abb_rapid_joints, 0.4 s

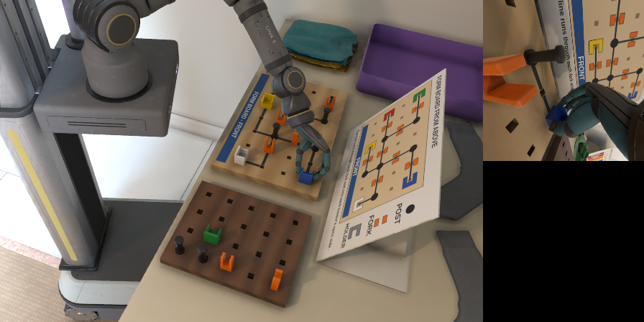R joints -44 73 -51 102 -5 8 40, 509 -122 801, -22 -55 -81, 93 -36 -1, 28, tips 12 18 105, 18 58 105, 3 59 106. Torso joints 578. Base. Camera 304 -762 1573, 4 65 -76, 100 0 6
MoveAbsJ [-43.6,72.8,-50.9,102.5,-5.0,8.2,39.6], vmax, fine, tool0;
g_MoveTo 27.9;
Set_thumb [11.9,18.0,104.5];
Set_index [17.8,58.3,105.4];
Set_middle [2.9,58.7,105.8];
Set_torso [578.5];
Set_base [0.0,0.0,0.0];

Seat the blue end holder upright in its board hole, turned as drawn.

MoveAbsJ [-43.2,72.8,-50.6,102.5,-5.2,7.7,39.3], vmax, fine, tool0;
g_MoveTo 41.1;
Set_thumb [12.9,11.6,104.5];
Set_index [17.7,65.9,105.4];
Set_middle [2.9,66.4,105.8];
Set_base [-0.1,0.0,0.0];
